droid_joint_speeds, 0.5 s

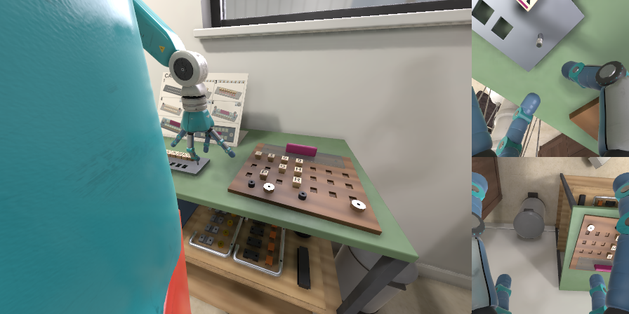R joints 99 38 -52 83 102 -116 -19, 450 -108 410, 0 0 -100, 0 100 0, 126, tips 0 -73 123, 72 0 123, 0 72 123, -72 0 123. L joints 54 110 -94 132 -104 48 79, 237 476 71, 1 1 -100, 76 64 1, 33, tips 0 23 123, 97 0 108, 0 -23 123, -96 0 109. Torso joints 472. Base. Head 60 30. Camera 122 78 290, 43 75 -50, 87 -50 0

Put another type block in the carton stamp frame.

[0.00, 0.00, 0.00, 0.00, 0.00, 0.00, 0.00, 0.00, 0.000, 0.000, 0.000, 0.000, 0.000, 0.000, 0.000, 0.000, 0.000, 0.000, 0.000, 0.000, 0.33, -0.72, 0.12, -0.20, 0.05, 0.43, 0.49, 0.73, 0.000, 0.002, 0.000, 0.000, 0.000, 0.000, 0.000, 0.000, 0.000, 0.000, 0.000, 0.000, 0.001, 0.000, 0.000, 0.000, 0.00, 0.00]
